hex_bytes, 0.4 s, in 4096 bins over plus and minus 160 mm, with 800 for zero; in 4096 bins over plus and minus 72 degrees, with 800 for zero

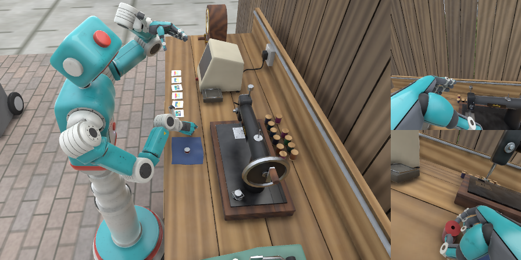R -29 796 810, 5 82 57, 100 0 -10, 10, tips 11 16 72, 11 43 73, 4 29 44, -7 27 40, -14 27 36. L -64 401 777, 56 58 -59, -80 16 -58, 63, tips 10 8 81, 14 -69 82, 3 -70 83, -8 -70 80, -19 -69 68. Camera 820, -1 71 71, 100 1 0

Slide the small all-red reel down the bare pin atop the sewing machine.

82E8007BF800800800FFF800800800800800800800800800800800800800800800800800800800800800000800800800800800800800800800800800800800800800
